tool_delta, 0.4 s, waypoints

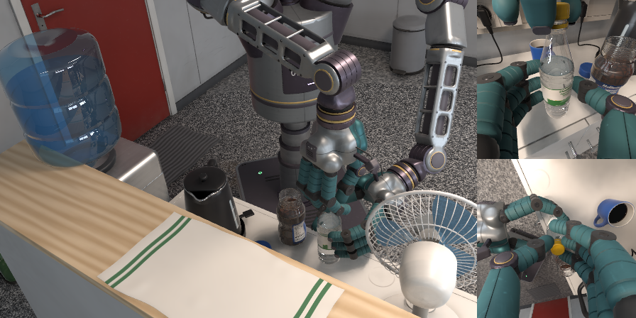R 145 846 931, 0 100 0, -83 0 -56, 13, tips 0 -20 231, 37 -1 229, 0 22 234, -37 16 235. L 137 978 946, -84 26 -48, -50 0 87, 52, tips 0 42 231, 37 -37 234, 0 -38 233, -37 -39 233. Camera 1870, -7 60 80, 99 11 0

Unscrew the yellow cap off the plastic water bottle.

R493489496501501405487t500522490i500500500m500484494r500483493 L499501501500501500485t500474492i500511497m500513497r500515496
